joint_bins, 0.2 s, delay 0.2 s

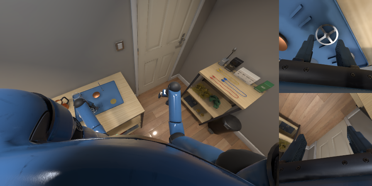R joints -10 9 106 0 -104 5, 517 -139 1034, 20 4 -98, -9 100 2, 94. L joints 51 -4 102 2 -86 30, 329 506 932, 17 15 -97, -97 17 -15, 51. Torso joints 839. Base. Camera 97 12 1749, 51 9 -86, 18 -98 0

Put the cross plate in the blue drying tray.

128 128 128 128 128 128 255 128 129 123 128 132 128 59 128 128 128 128
